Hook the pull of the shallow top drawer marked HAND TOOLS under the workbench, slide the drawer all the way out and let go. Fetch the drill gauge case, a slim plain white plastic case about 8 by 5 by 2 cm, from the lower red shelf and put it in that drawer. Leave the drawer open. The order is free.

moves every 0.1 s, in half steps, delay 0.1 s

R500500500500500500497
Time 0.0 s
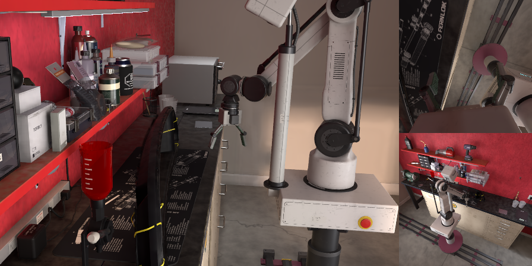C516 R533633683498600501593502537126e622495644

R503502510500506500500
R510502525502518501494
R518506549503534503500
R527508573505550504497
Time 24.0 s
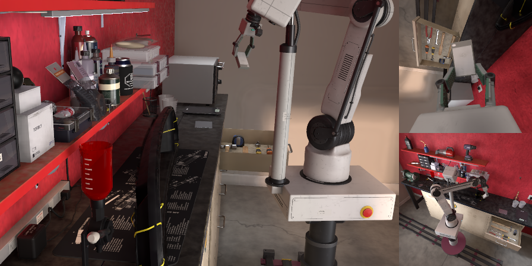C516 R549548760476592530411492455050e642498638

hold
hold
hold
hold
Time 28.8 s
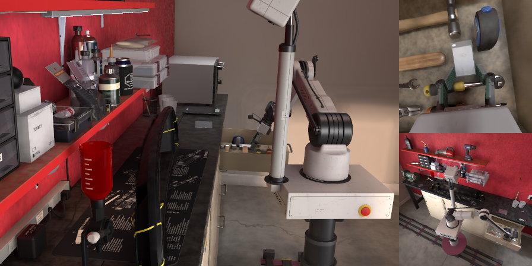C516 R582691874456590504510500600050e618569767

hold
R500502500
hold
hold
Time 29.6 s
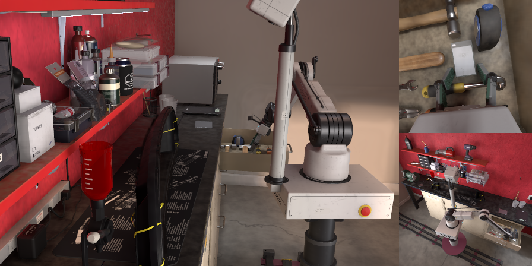C516 R582692874456590504510500600059e618570767

R503490499
R509470499
R515444499
R522420497
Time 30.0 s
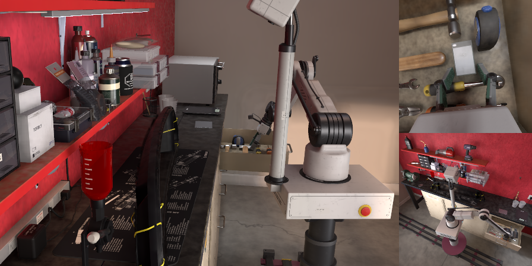C516 R583690873456590504510500600059e618569767

R527402491503500499516
R531388479508502495500
R532380469512502490538
R532376458516504486500
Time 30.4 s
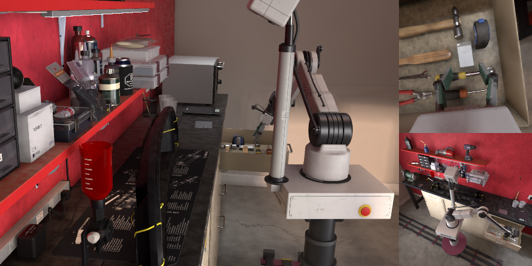C516 R588671871458591507510497599077e620552759

R532378454518504485538
R532382454518504485500
R528398459516504486519
R522420468512502490500
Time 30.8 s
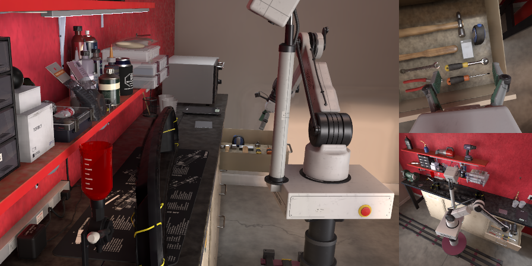C516 R593654864465592516512487598117e621537749

R515446478509502493500
hold
hold
hold
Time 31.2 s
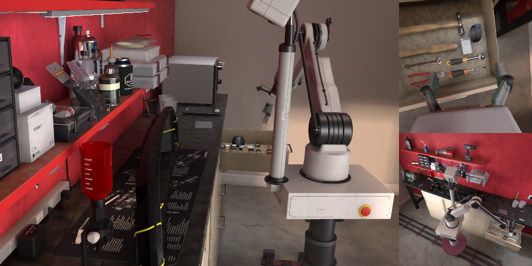C516 R595645861469593521512482598124e621526739

R500500500
hold
hold
hold
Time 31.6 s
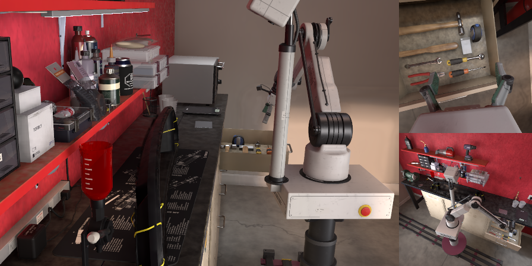C516 R595645861469593521512482598124e621526739

hold
hold
hold
hold
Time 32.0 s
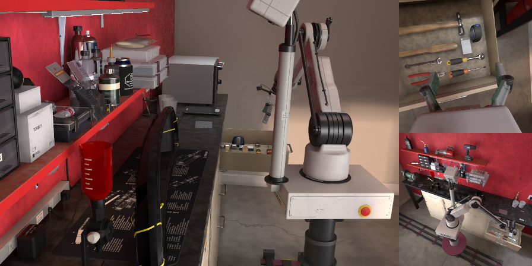C516 R595645861469593521512482598124e621526739

hold
hold
hold
hold
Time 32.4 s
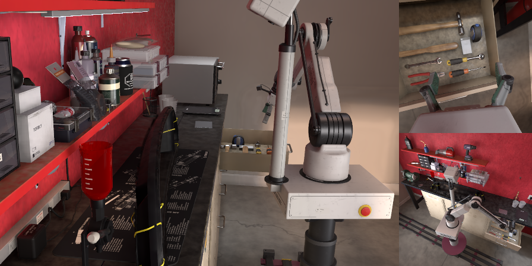C516 R595645861469593521512482598124e621526739

hold
hold
hold
hold
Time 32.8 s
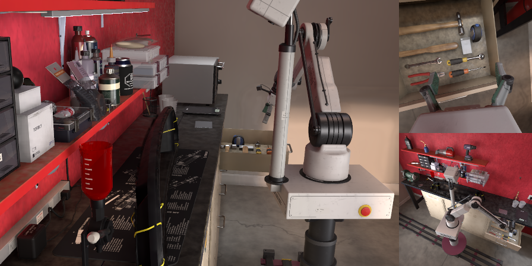C516 R595645861469593521512482598124e621526739

done
